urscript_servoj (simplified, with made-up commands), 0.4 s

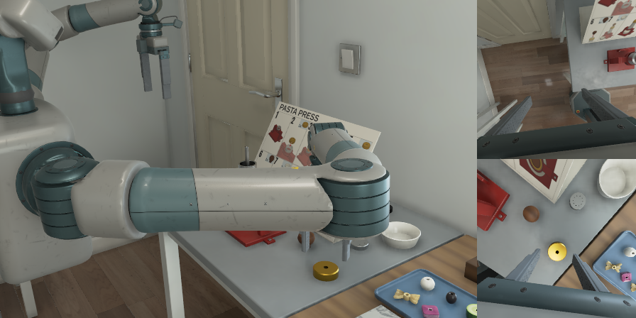R joints 94 48 -96 106 -89 86 -150, 588 -263 62, 0 0 -100, 48 -88 0, 82. L joints 143 60 -123 101 117 -99 36, 517 424 321, 0 0 -100, 0 -100 0, 128. Torso joints 615. Base. Camera -90 -999 651, 50 80 -35, 84 -54 -4
right: servoj([1.6362, 0.8292, -1.6821, 1.8585, -1.5468, 1.4961, -2.6191])
right: rq_move(91)
left: servoj([2.4939, 1.0405, -2.1463, 1.7632, 2.0377, -1.7360, 0.6319])
left: rq_move(0)
set_torso([0.615])
set_base([0.000, 0.000, 0.0000])

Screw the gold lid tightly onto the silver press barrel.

right: servoj([1.6185, 0.8339, -1.6881, 1.8546, -1.5645, 1.4843, -2.6498])
set_base([0.000, 0.000, -0.0004])
